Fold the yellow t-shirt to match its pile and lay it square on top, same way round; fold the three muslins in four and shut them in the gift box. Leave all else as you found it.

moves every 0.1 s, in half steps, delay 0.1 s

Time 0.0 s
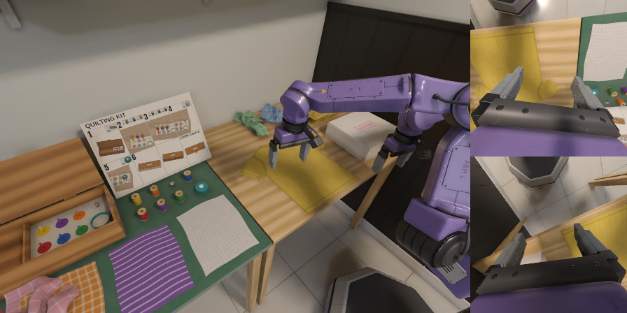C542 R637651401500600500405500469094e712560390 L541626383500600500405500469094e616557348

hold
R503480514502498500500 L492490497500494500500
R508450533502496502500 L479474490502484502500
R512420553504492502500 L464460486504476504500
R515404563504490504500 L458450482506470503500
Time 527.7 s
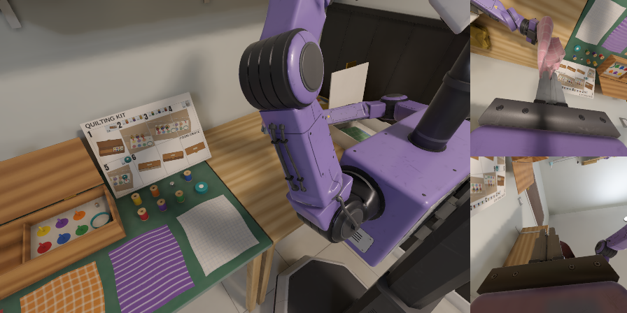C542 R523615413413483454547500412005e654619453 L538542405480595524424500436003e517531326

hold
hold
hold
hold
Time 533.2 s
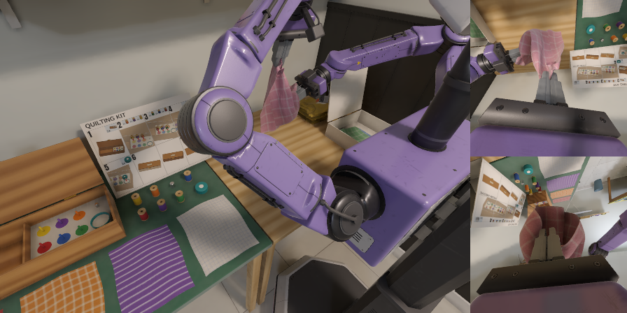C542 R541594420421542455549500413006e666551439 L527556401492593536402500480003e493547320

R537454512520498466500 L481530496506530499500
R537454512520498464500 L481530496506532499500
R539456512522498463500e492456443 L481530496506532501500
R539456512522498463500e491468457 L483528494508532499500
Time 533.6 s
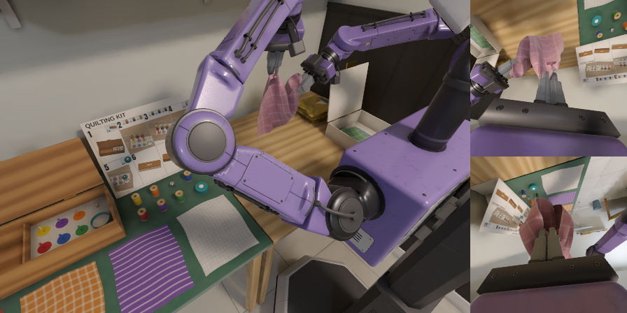C542 R548586422432562461550500413006e666538424 L524561400500591541400501498003e486557318

R539456512522498463500e491478469 L483528494508532501500
R539458512522498463500e486484477 L485530496508530499500
R537458512522498461500e480486482 L486532498506530499500
R535462510522498461500e472488487 L488532497508530497500
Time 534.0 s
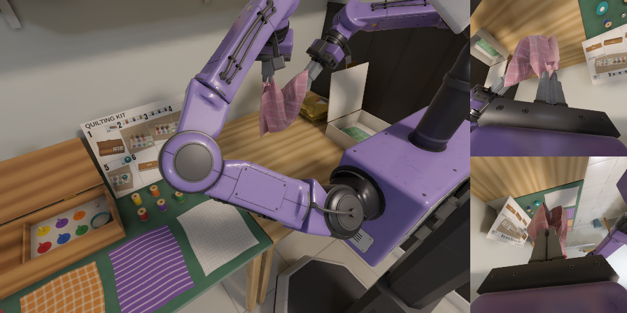C542 R553580424444577468550500414006e665535420 L522565400506590544401500513003e482562316

R531462511522498461500e467488489 L488532497508530497500
R529464509522498461500e461488490 L490532497510530497500
R527466509524498459500e453488489 L490532497510530497500
R527468509526498457500e446488488 L492534499510530497500
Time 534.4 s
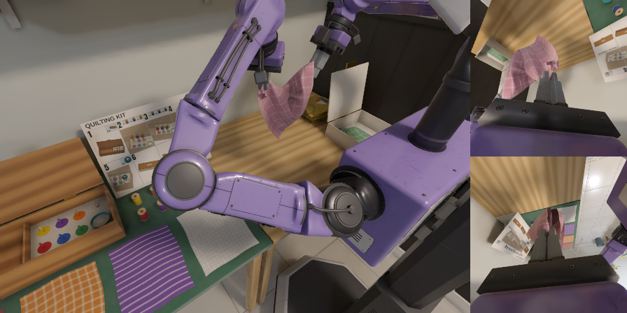C542 R559574426462590478551500414006e661533418 L520570399515588546404501529003e479569313

R525468509526498457500e442488486 L492534499510530495500
R523468508526500457500e440490486 L494534501510530495500
R521472508524500459500e440492484 L494532501510530495500
R515480504519500470500e456494487 L496524500508522497500
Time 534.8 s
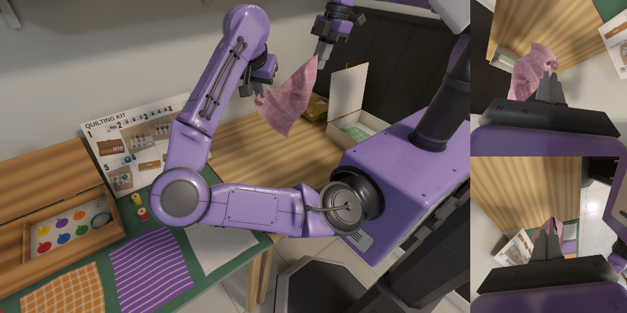C542 R563569427484598490552500414006e652532416 L518576399524585547410500545003e477576309

Re473496493
hold
hold
hold
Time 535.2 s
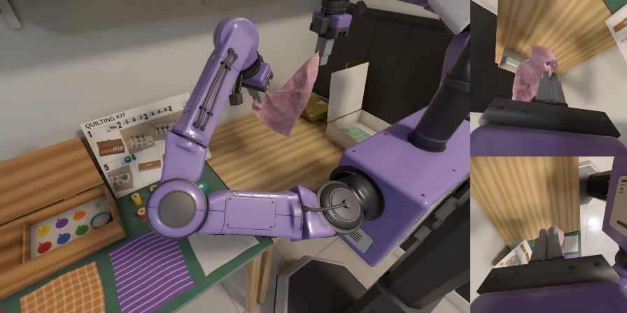C542 R564566428497600498551500414006e647531415 L518579399530583548415500553003e477579307

hold
hold
hold
hold
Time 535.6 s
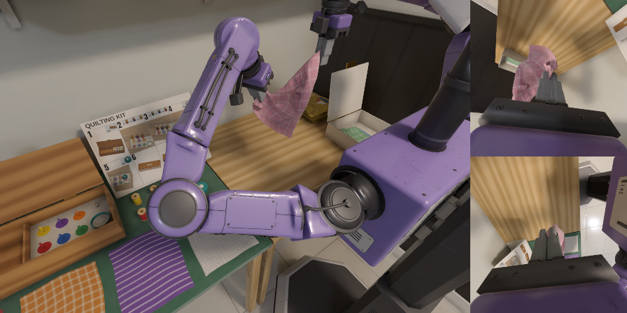C542 R565566428497600498552500414006e647531415 L518579399530583548415500553003e477579307

hold
hold
hold
hold
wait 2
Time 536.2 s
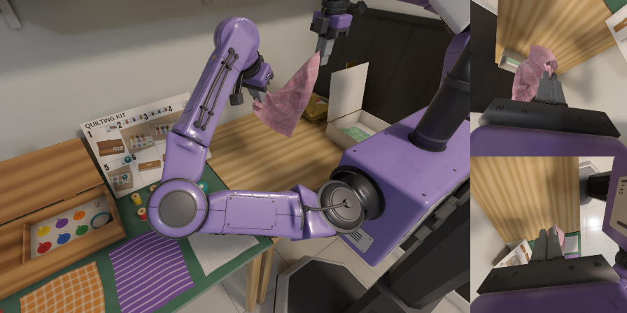C542 R565566428497600498552500414006e647531415 L518579399530583548415500553003e477579307

hold
hold
hold
hold
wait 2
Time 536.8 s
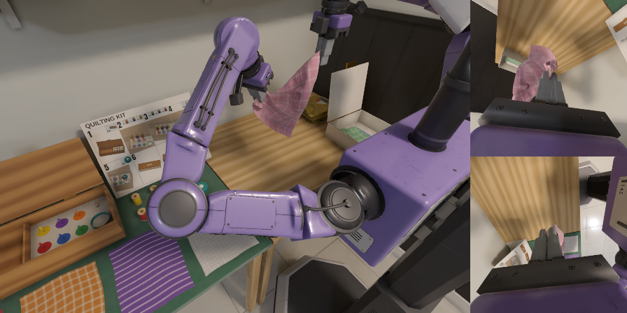C542 R565566428497600498552500414006e647531415 L518579399530583548415500553003e477579307

hold
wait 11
L500500500500500500529
hold
hold
